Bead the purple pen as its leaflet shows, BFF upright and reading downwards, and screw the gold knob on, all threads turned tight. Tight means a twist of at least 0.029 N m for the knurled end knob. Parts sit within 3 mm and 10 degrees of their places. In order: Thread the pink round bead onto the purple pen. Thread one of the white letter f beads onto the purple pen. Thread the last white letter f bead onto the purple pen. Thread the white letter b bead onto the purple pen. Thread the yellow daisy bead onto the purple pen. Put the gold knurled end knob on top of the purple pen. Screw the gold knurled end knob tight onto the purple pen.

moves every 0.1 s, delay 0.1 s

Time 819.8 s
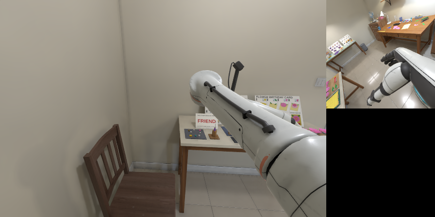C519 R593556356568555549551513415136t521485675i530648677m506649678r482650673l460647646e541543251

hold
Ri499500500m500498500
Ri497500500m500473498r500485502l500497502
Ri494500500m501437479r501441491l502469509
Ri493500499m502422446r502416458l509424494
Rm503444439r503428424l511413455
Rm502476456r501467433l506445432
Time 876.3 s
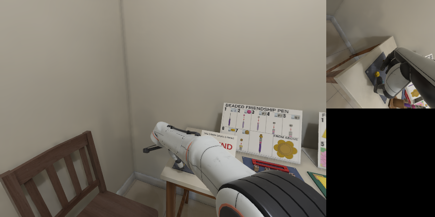C519 R526633404542591493515500599012t524543654i525591657m509561605r486557594l469555584e532548279

R501504499i500495500
Rt500503500i500494500
Rt500502500i501495500
Rt500502500i500498500
Rt500500499i500498498l501500500
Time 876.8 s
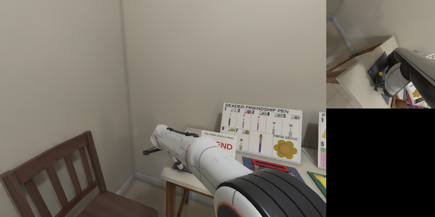C519 R526635404542591493515500599004t524547655i525585657m509561605r486557594l469555584e532548280

Rt500501498i500497497m500500496r500501496l501501497
Rm500500495r500500496l501501496
Ri501497500r500500496
Rt501502500m500500496r500500496l500501497
R500498499i500498500m500501496l500501497
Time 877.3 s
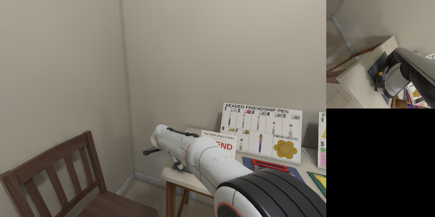C519 R526635404542591493515500599005t524547654i526584656m509561600r486557590l470556581e532548280

R500492499500497500500r500501497
R502485499500493500500
R507476497500488500500
R513470494500484500500
R521469490500481501500t500504498i500498499m500500499r499501498l500500499
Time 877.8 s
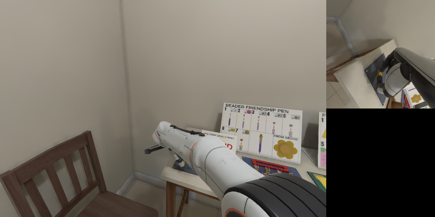C519 R527630404543590497505501600005t525546655i525583656m509562596r486558586l470557578e534546275

R526472488500479501500m500500498l500500498
R527474488501479501500t500505498i500497499m500501497r500501497l500501497
R525476489500482501500m500501496r500501497l501501497
R525477490500483501500m500501496r500501497l501501497
R524478491500484501500t501505498i501495498m500501497r500501497l500501498
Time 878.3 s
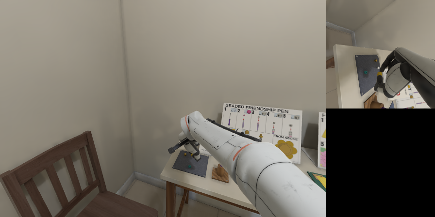C519 R539615399540590514467500594005t524547654i525583657m509563593r486559583l469558575e540543258

R523478490500484500500m500501498r499502498
R523478490499483500500
R523478491499483501500
R522481491499482501500
R521483491499480500500
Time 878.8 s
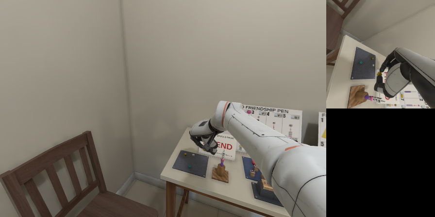C519 R552603395534590527438500579006t525547655i526583657m509564590r485561580l469559573e541543252

R525485491499479500500
R534485488499478501500
R535489487498480501500
R525496490498484501500
R514503495498489500500
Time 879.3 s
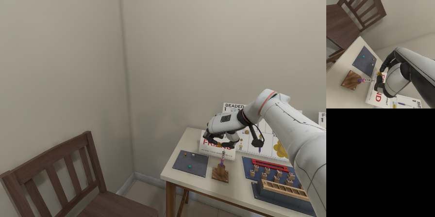C519 R567594390519590540411499545006t525547655i526583657m509564590r485561580l469559573e544544260

R508508497
R505509497
R502504498498500500500t500505498i501496499m500500499r500501499
Rt500503499i500498499m500499501r500500501l501499501
Rm500499503r500499502l501499502
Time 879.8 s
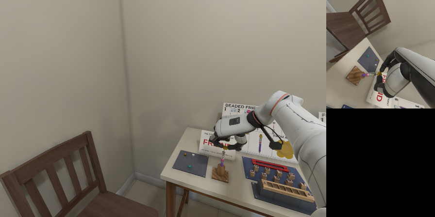C519 R570596388516591539408500539005t525547655i526583657m509564589r485561580l469559573e546544263

Ri500498499m500498505r500498504l501498503
R500500500m500499505l501499503
R499501500
R499501500
R499501501m500500501r500500501l501500501
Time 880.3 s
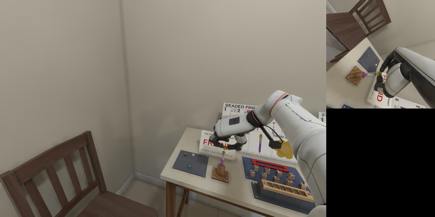C519 R570597389517591539408500539004t525547655i525583657m509562595r486559584l469557576e546544263

R499501501
R499501500
R500501499
R500502499
R500502499
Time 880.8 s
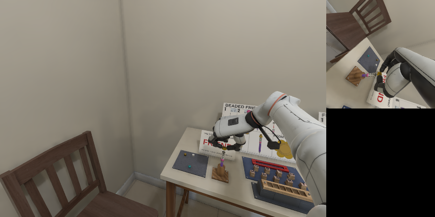C519 R570598389517591539408500539004t525547655i525583657m509562596r486559585l470557577e546544263

R500502499
R500502499
hold
hold
hold
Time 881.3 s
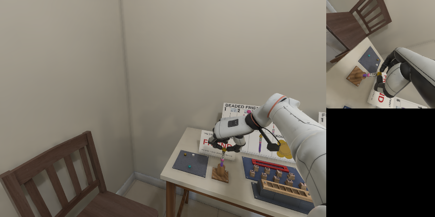C519 R570599389517591539408500539004t525547655i525583657m509562596r486559585l470557577e546544263

R500501499
R500503499500499500500t500502499
R500504500500498500500t500501500i500499500
R500504500500498500500t500499500i500501500
R500502499t500498500i500502500
Rt500497500i500503500
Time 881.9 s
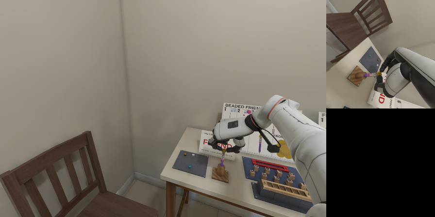C519 R570601389516591539407500537005t525547655i525584657m509562596r486559585l470557577e546544264

Rt500495500i499506500m500500503r500499503l500499502
Rt500497500m500498505r500500503l501498504
Rm500500503r500501504l501498504
Rm500500503r500500503l501499503
R499494500m500500503r500500503l500500503
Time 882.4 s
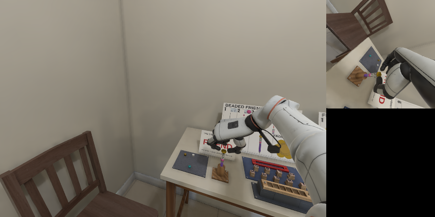C519 R570601389516591539407500537012t525542655i524590657m509561600r486559589l470555581e546544264

R496488503499500501500t500503500i500499499m500500505r500498504l500500503
R487488513497502502500t500505499i501497498m500500502r500498501l500501500
R477493524495505502500t500502500i501498500m500501503r500498502l500500501
R470502532494505502500i500498500m500501501l501500500
R468510533494505503500t500502499i500497499m500500496r500501497l501501497
